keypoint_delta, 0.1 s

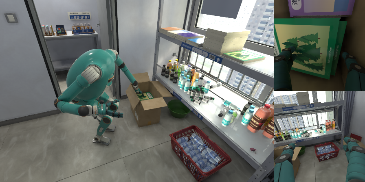R -110 668 810, 96 7 25, 25 8 -97, 126, tips 0 -75 146, 12 74 147, -12 74 147. L 48 1192 1686, 22 97 8, -93 23 -28, 125, tips 0 71 146, 12 -71 146, -12 -71 146. Base. Camera 1459, 1 54 84, 100 -2 0

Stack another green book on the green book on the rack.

R500500500 L505505501500503499507496502t500501500i500500500m500500500 B500500500
